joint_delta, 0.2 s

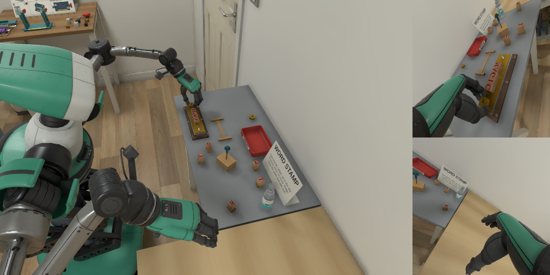R joints 140 85 -78 114 -89 93 -151, 491 -359 226, 0 0 -100, 100 0 0, 96, tips 15 -12 123, 21 106 124, 4 106 125, -13 107 122, -28 104 102. L joints 139 86 -111 117 96 -58 -2, 537 303 45, 0 0 -100, -85 53 0, 18, tips 16 -29 124, 24 -63 125, 6 -62 125, -10 -42 56, -22 -42 51. Torso joints 83. Camera 520 -605 765, 6 69 -72, 99 -10 -1

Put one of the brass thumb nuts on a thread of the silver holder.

L500500500500499500501485t500490497i499505499m500505498r500500500l500500500
